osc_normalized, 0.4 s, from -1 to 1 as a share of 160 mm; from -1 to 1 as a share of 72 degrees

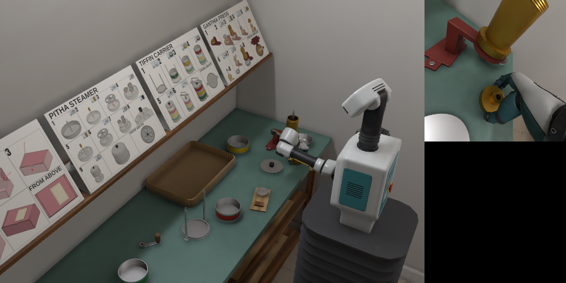R 409 -494 15, 0 0 -100, -19 -98 0, 62, tips 15 10 126, 23 87 126, 6 87 125, -10 40 60, -21 40 55. Base. Camera -231 1376 1457, 42 -71 -57, -86 -51 0

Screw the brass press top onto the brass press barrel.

[-0.098, -0.125, 0.198, 0.001, 0.001, 0.027, 0.03, 0.002, 0.031, -0.008, -0.001, -0.036, -0.007, 0.000, -0.036, -0.007, 0.000, 0.006, -0.015, -0.003, 0.011, -0.018, 0.000, 0.000, 0.000]
